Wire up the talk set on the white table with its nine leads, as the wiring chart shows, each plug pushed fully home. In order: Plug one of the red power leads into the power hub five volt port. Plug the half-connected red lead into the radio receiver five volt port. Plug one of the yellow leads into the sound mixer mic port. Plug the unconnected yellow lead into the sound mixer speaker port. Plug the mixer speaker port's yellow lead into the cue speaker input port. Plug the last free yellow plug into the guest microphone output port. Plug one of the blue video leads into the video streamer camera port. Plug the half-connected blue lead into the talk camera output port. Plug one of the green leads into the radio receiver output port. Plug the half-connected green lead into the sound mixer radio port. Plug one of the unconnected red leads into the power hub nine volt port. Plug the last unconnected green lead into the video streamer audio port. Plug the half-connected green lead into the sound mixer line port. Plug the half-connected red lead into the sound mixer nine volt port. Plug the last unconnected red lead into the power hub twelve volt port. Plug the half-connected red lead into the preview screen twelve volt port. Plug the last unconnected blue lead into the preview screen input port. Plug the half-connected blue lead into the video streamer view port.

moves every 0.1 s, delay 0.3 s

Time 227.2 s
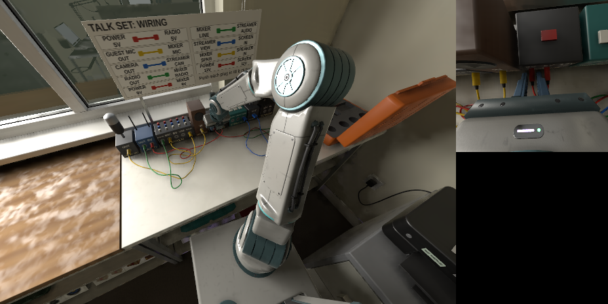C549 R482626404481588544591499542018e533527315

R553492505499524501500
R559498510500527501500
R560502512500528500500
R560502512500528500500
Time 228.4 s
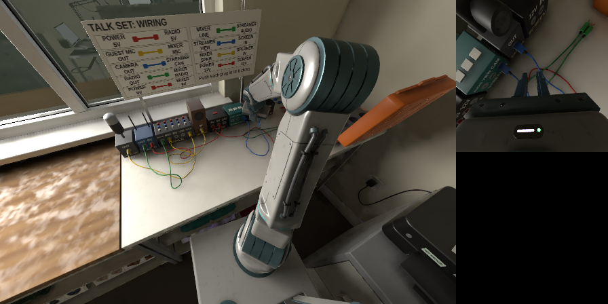C549 R539619411522587544589501454018e535525309

R559502513500528499500e515516527
R559501512500528499500e517519528
R551502510501524499500
R537501508501518500500
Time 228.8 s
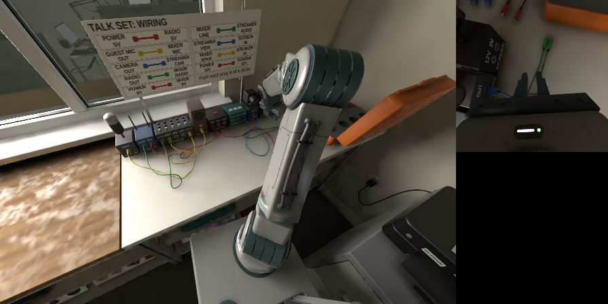C549 R564619416537587532564501423018e539530318

R521500505500510500500
R509500502
hold
hold
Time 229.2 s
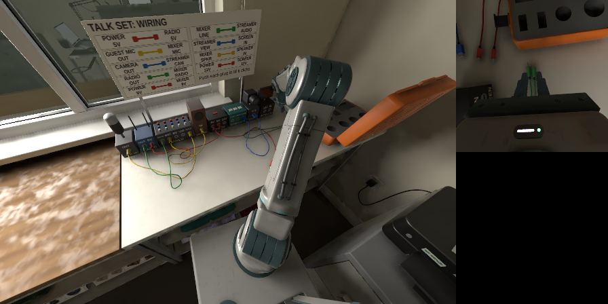C549 R584620420546587518535501406018e545537328

hold
hold
R502501501499500503492
R505503502498499507500
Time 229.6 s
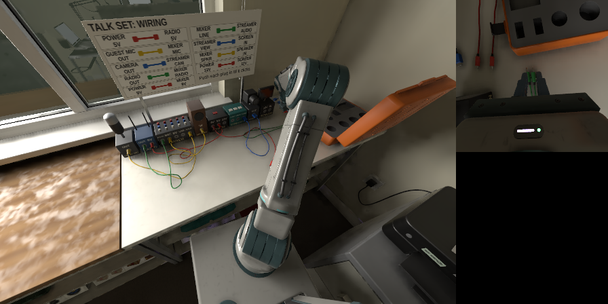C549 R586620420546587516532501405018e545538330

R509505502496499512500
R511506502494499515500
R511507504494498516500
R510508504494498516500
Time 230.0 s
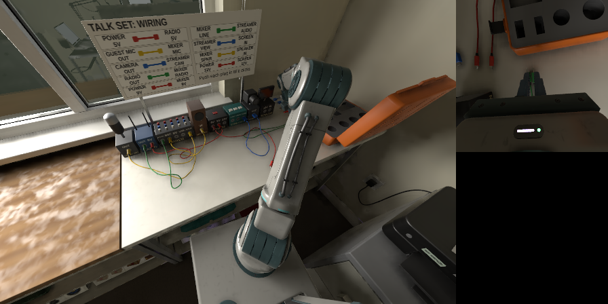C549 R588621421541590515532501405009e547539330

R508511502495498513500
R506515501496499509500
R503519501498499505500
R501519501
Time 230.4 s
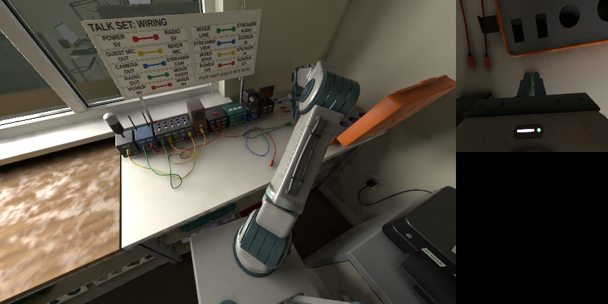C549 R592624422519598507534500406009e558546334

R500518500
R500514500
R499509499
hold
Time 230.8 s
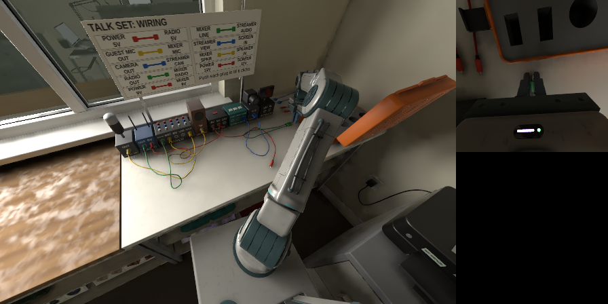C549 R593631422513599505536500407009e562551337

R500500500
hold
hold
hold
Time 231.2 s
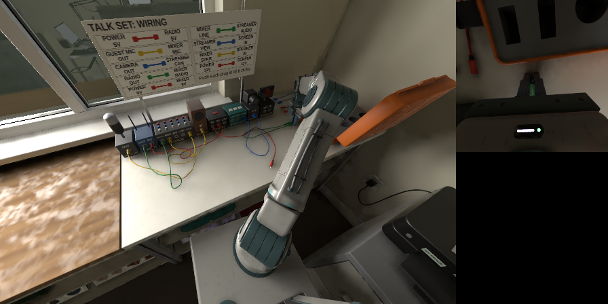C549 R593634422513599505536500407009e563552338

hold
R500500500500500500497
hold
hold
